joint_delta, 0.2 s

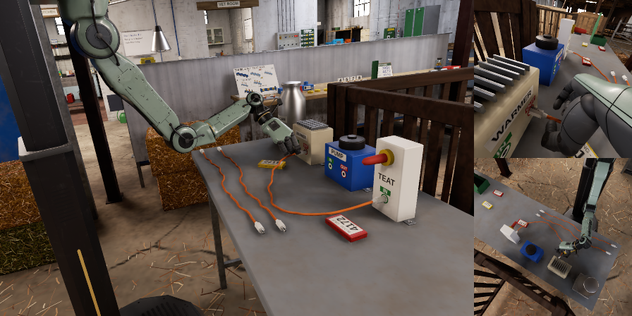R joints 1 26 83 -42 -94 107, 700 -160 55, 41 -12 -90, -30 -95 -1, 14, tips 22 33 129, 23 80 131, 8 52 89, -13 48 79. Torso joints 680. Base. Camera -130 -1015 482, 51 79 -34, 82 -57 -9

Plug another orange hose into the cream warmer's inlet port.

R490444617511520468501t500500500i500500500m500500501r500500500 B500500500
